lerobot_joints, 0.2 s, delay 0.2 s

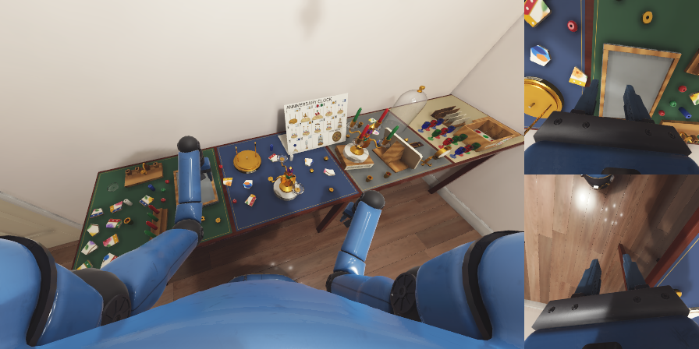R joints 31 2 102 0 -104 10, 394 -406 824, 0 0 -100, 66 75 0, 41. L joints 6 26 87 0 -113 9, 576 270 926, 0 0 -100, -27 96 0, 47. Torso joints 706. Base. Head -1 54. Camera 103 -1 1622, 58 -1 -81, -1 -100 0
{"right_j1.pos": 31.2, "right_j2.pos": 1.9, "right_j3.pos": 101.7, "right_j4.pos": 0.0, "right_j5.pos": -103.6, "right_j6.pos": 10.0, "right_grip.pos": 44, "left_j1.pos": 6.2, "left_j2.pos": 26.0, "left_j3.pos": 87.0, "left_j4.pos": -0.1, "left_j5.pos": -113.1, "left_j6.pos": 9.2, "left_grip.pos": 49, "t1.pos": 705.6, "forward.pos": 0.0, "left.pos": 0.0, "turn_left.pos": 0.0, "pan.pos": -0.6, "tilt.pos": 54.4}

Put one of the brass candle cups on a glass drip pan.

{"right_j1.pos": 31.2, "right_j2.pos": 1.9, "right_j3.pos": 101.8, "right_j4.pos": 0.0, "right_j5.pos": -103.6, "right_j6.pos": 10.0, "right_grip.pos": 44, "left_j1.pos": 19.1, "left_j2.pos": 26.2, "left_j3.pos": 82.3, "left_j4.pos": 0.1, "left_j5.pos": -110.0, "left_j6.pos": -4.1, "left_grip.pos": 49, "t1.pos": 705.6, "forward.pos": 0.1, "left.pos": 0.2, "turn_left.pos": 0.0, "pan.pos": -0.5, "tilt.pos": 54.4}
